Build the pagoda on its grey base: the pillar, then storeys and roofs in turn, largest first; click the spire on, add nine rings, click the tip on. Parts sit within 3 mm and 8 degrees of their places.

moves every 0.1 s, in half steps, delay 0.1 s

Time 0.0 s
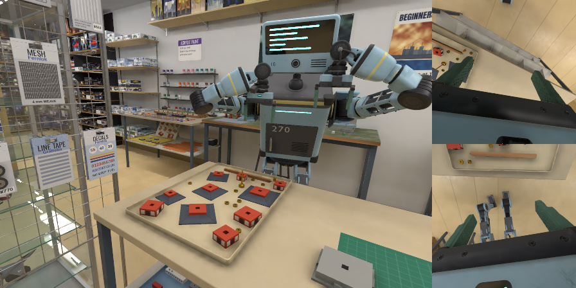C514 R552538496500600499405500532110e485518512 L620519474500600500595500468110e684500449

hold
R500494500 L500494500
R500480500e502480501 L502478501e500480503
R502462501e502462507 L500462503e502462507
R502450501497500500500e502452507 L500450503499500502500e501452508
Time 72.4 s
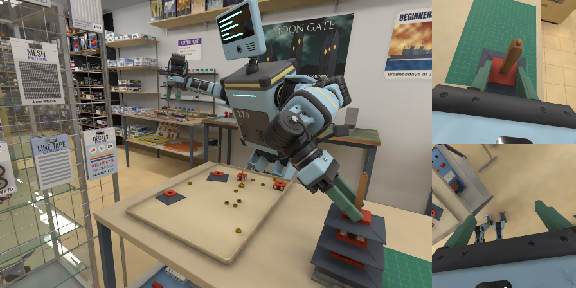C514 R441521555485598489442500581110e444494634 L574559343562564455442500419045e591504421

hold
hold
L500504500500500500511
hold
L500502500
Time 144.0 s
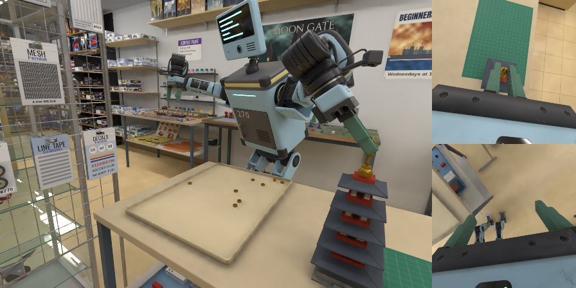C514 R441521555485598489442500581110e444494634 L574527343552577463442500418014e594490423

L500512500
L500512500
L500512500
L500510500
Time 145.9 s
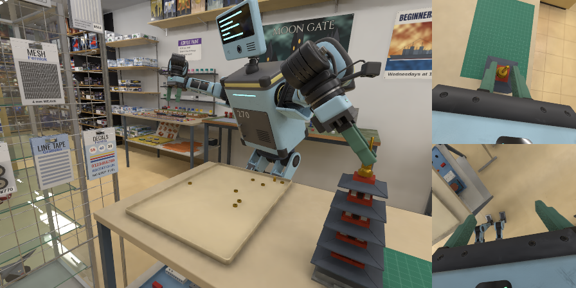C514 R441521555485598489442500581110e444494634 L574531342552577463442500418027e594492423

L476468517
L463456529
L456456541
L453480557
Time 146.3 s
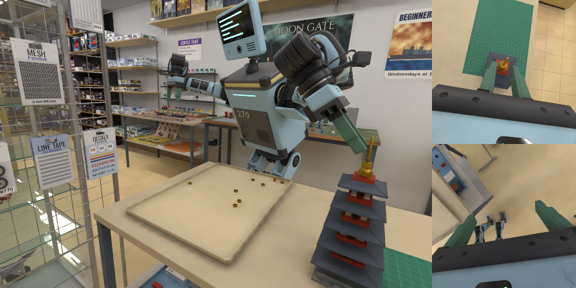C514 R441521555485598489442500581110e444494634 L568524347552577463442500419027e593488424

L455510571
L460536578e521502499
L461550579500498500500
L464556579
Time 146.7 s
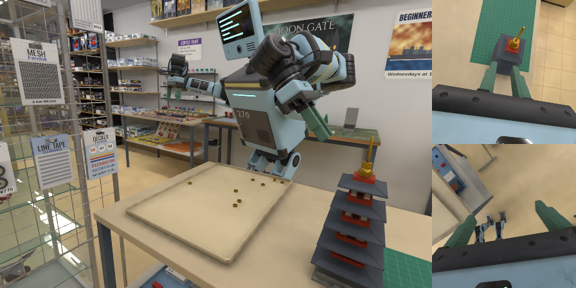C514 R441521555485598489442500581110e444494634 L558527363552577462442500419027e596488423

L464558579
L464558579
L464558579e484512497
L464558582501498498500e476510498
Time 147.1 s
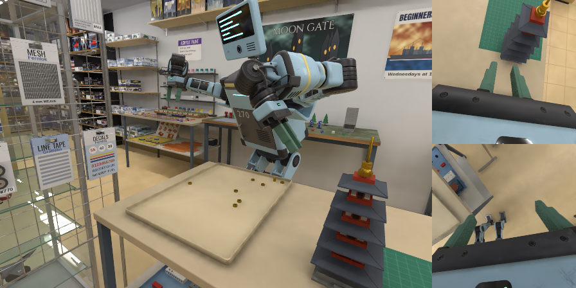C514 R441521555485598489442500581110e444495634 L550539380552577462442499418027e595492423

L463556581e470512499
L463556581502498501500e465500502
L464558579502498501500e461498504
L464554579
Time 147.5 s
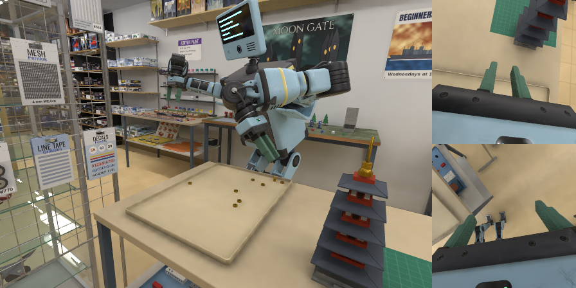C514 R441521555485598489442500581110e444494634 L542552398553576463443499418027e588492423

L464556579
L462554578500498500500
L462556578
L464556579e437524513
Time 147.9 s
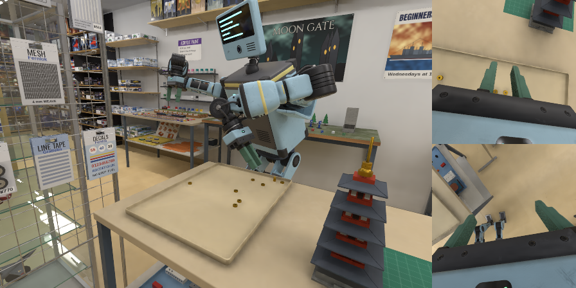C514 R441521555485598489442500581110e444494634 L534564415553576463444499417027e576498424

L464556579e438526516
L466558573502498501500e438530519
L471560561
L480554540
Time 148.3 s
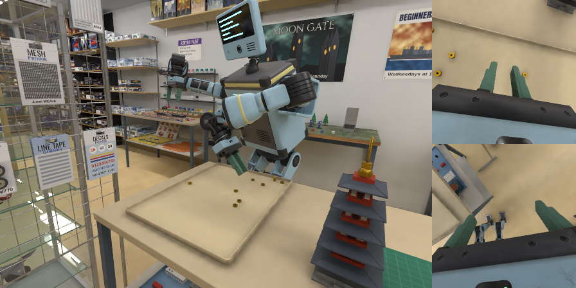C514 R441521555485598489442500581110e444494634 L527577432554576464445499417027e563504428

L491548521
L496528507
L500510503
hold
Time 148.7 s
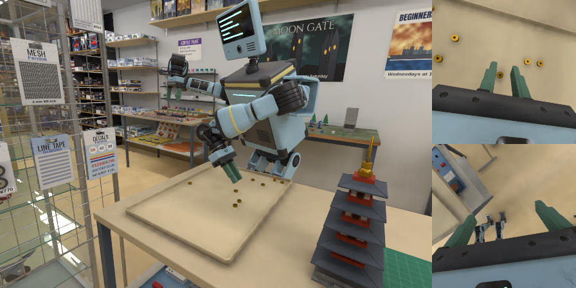C514 R441521555485598489442500581110e444494634 L525585436554577464445500417027e560508429

hold
L500518500
L500536500
L500542500
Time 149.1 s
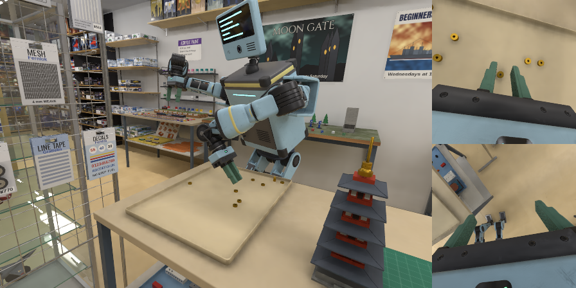C514 R441521555485598489442500581110e444494634 L525588436553577464445500417027e559511430

L500536500
L503524500
L501508498500500500500
L500500500
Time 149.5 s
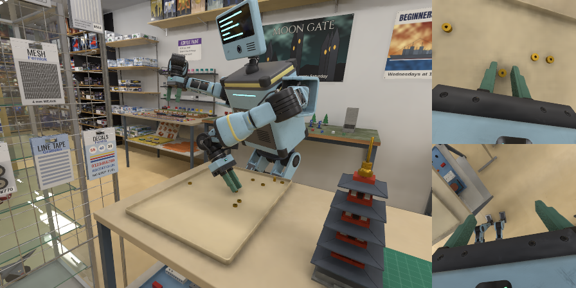C514 R441521555485598489442500581110e444494634 L525594436553577464445500417027e559514430

hold
L500500500500500500473
L500500500
hold
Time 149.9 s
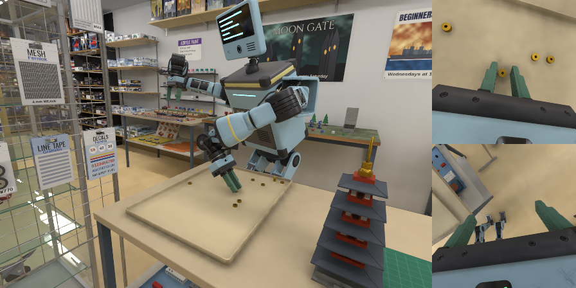C514 R441521555485598489442500581110e444494634 L525594436553577464445500417015e559514430

hold
L500496500
L501478498
L504454493e511468493
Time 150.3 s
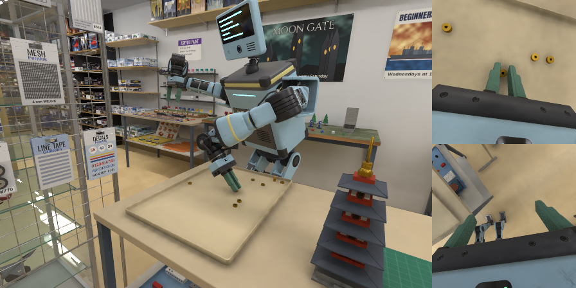C514 R441521555485598489442500581110e444494634 L525592436554577464445500417015e559513430

L514434470e527454486
L526422446
L538420425
L542420413500502500500
